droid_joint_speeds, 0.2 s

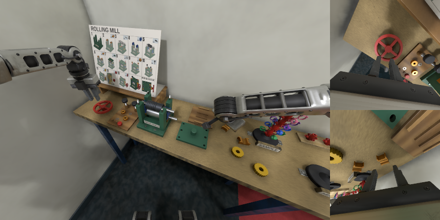R joints 94 48 -118 117 -129 92 -42, 443 -301 896, 35 -53 -78, 87 49 6, 44. L joints 100 38 -116 52 -71 79 10, 575 356 941, 0 0 -100, 0 -100 0, 24. Torso joints 414. Base. Camera 122 -1 1291, 72 -1 -70, -1 -100 0

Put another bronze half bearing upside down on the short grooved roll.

[0.04, -0.03, -0.14, 0.09, -0.18, -0.01, -0.26, 0.60, 0.00, 0.00, 0.00, 0.01, 0.00, -0.01, 0.01, 0.78, 0.003, 0.000, 0.000, 0.00]
